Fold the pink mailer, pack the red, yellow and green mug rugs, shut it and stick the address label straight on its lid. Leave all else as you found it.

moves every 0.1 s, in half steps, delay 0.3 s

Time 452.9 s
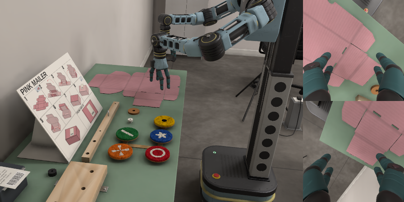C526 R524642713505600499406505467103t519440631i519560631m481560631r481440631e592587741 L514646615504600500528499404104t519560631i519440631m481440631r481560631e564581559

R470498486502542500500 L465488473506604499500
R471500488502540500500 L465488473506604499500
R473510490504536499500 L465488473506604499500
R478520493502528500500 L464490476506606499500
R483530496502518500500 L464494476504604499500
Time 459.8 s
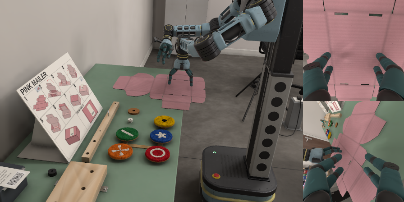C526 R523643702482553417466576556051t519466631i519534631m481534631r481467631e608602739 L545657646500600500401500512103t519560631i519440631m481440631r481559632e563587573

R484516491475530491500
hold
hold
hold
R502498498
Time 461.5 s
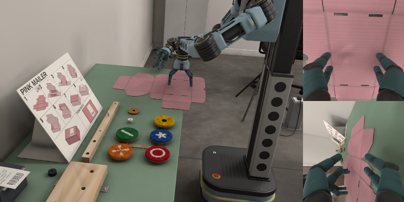C526 R514648699454529416494593536051t519466631i519534631m481534631r481466631e611608730 L545659646500600500401500512103t519560631i519440631m481440631r481559632e563588574

L503508497503500512500t500501500
R500498498 L505504497503500520500
L506502499504500526500i500501500m500501500r500501499
L507502496503500532500
L507502496504500534500
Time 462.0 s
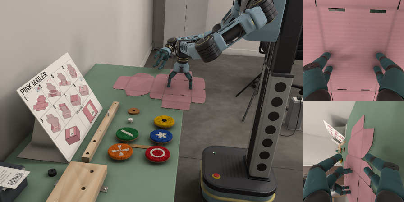C526 R515648699454529416494593536051t519466631i519534631m481534631r481466631e611608730 L545662647497600501401497512104t519560631i519439631m481439631r481559631e564589574

L507502496506500534500
L505502497505500530500i500502501m500502501
L505504497503500524500
L503506497503500520500
L502506498r500501500
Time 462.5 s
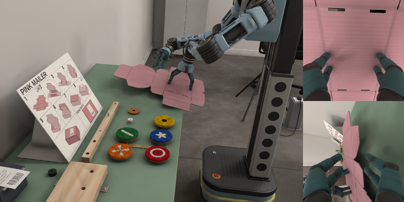C526 R515648699454529416494593536051t519466631i519534631m481534631r481466631e611608730 L546661646476597504404476512105t519560631i519439630m481439630r481560631e565590571

Li500502501m500502501
L498508498
Lm500502501
Lt500499501i500502501r500501501
hold
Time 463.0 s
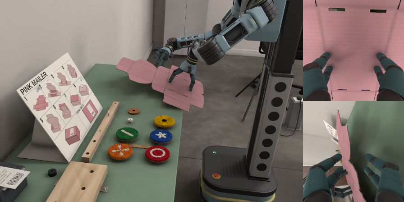C526 R515648699454529416494593536051t519466631i519534631m481534631r481466631e611608730 L546660646468594505406467512105t519561631i519440631m481439631r481560631e566590569

hold
Lt500499500
R500500500 Li500504501m500503501r500500501
R498500502 Lt500495501i500510502m500510502r500492502
Lt500490502i500518503m500518503r500484503
R500500500 Lt500489502i500519503m500519503r500482502
Lt500494502i500515503m500515503r500487502
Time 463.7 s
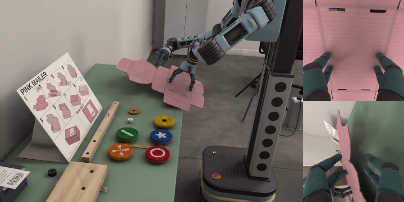C526 R515648699454529416494593536051t519466631i519534631m481534631r481466631e611608730 L546660646468594505406467512104t519560631i519440631m481440631r481560632e566590569

Lt500500501i500510502m500510502r500496500
Lt500504499i500506501m500506501r500503499
R491504488501500504500t500505500i500495500m500495500r500505500 Lt500505499i500503501m500503501r500506499
R478510466502500510500 Lt500506499i500502501m500502501r500507499
R469510444503500512500t500505500r500505500 Lt500504499i500501501m500501501r500507499
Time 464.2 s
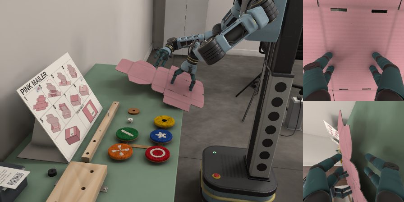C526 R515648699454529416494593536051t519466631i519534631m481534631r481466631e610608730 L547660646468595505406468512092t519552634i519443632m481443632r481549634e566590569

R465506430t500505500i500495500m500495500r500505500 Lt500503499r500506499
R467500426t500505500i500495500m500495500r500505500 Lt500501499i500504501m500503501r500503499
R468498423t500505500i500495500m500495500r500505500 Lt500499500i500506501m500506501r500499500
R473496436t500505500i500495500m500495500r500505500 Lr500499500
R483498461t500505500i500495500m500495500r500505500 Lt500499500i500505501m500505501r500501500
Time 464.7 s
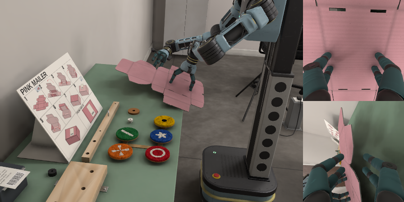C526 R509650690453528416489592537040t519472631i519528631m481528631r481472631e605608724 L547660646468595505406468512101t519558632i519441631m481440631r481555633e566590569

Rt500505500i500495500m500495500r500505500 Lt500501500i500503501m500503501r500502500
R499500496t500505500i500495500m500495500r500505500 Lr500503500
Rt500505500i500495500m500495500r500505500 Li500502501m500502501r500503499
Rt500505500i500495500m500495500r500505500 Lt500501500
Rt500505500i500495500m500495500r500505500 Lr500503499
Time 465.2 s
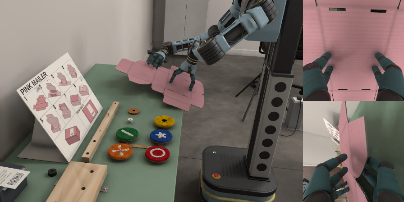C526 R505649680453528416489592537025t519480631i519521631m481521631r481479631e602608720 L547660646468595505406467512101t519558632i519441631m481441631r481555633e566590569

Rt500505500i500495500m500495500r500505500 Li500502501m500502501
Rt500505500i500495500m500495500r500505500
Rt500505500i500495500m500495500r500505500
Rt500505500i500495500m500495500r500505500 Li500503501m500503501
Rt500505500i500495500m500495500r500505500 Lt500499500i500504501m500504501r500501500
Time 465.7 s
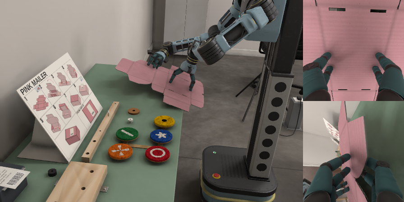C526 R505649680453528416489592537011t519487631i519515631m481514631r481486631e603608720 L546660646468595505406467512102t519559632i519441631m481440631r481557632e566590569

R498504500t500505500i500495500m500495500r500505500 L496510499500500498500i500505501m500505501r500499500
R496512501500500498500t500500499i500501500m500498500r500505500 L494512499500500490500
R496516501499500506500t500506497i500491496m500491496r500509496 L489512498498500482500i500504501m500503501r500499500
R500510500501498524500t500516490i500474485m500475485r500524485 L489514498497498476500t500501500i500503501r500501500
R504504499501498541500t500524484i500462472m500463472r500535472 L489514498496498474500i500502501m500502501
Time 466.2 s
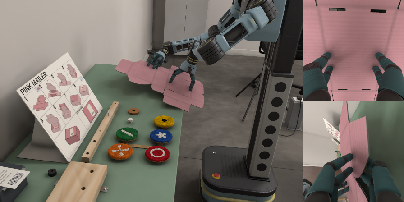C526 R505650680453528416489592537001t519493632i519510632m481509632r481491632e602607719 L547660646469595505406469512101t519559632i519441631m481441631r481557632e566590570

R508500498502496553500t500525483i500461469m500462469r500536470 L492516500496500474500r500502500
R512498499501494559500t500523485r500535472 L492516500496500474500i500502501m500502501
R516494498502492561500 L493516497497500476500
R518490498503490559500 L493516497497498480500
R522482497507488556500t500522486m500463470 L496514499497498486500t500499500i500503501m500503501r500501500
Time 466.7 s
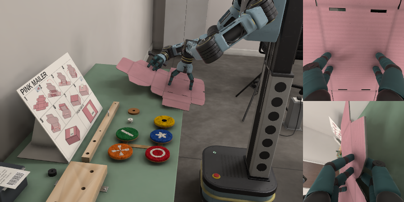C526 R505651680449517416467587537000t519496629i519508631m481508630r481495630e600607716 L545661647488599502402487513102t519559632i519441631m481440631r481558632e564589572

R526474498510486553500 L498512498498500492500i500505501m500505501r500499500
R530468497514484552500 Lt500499500r500498500
R536466496516482554500i500462470m500464471r500536470 Lt500499500i500504501m500504501
R540468495517482558500 Li500503501m500503501r500499500
R544470494519482557500 Li500502501m500502501
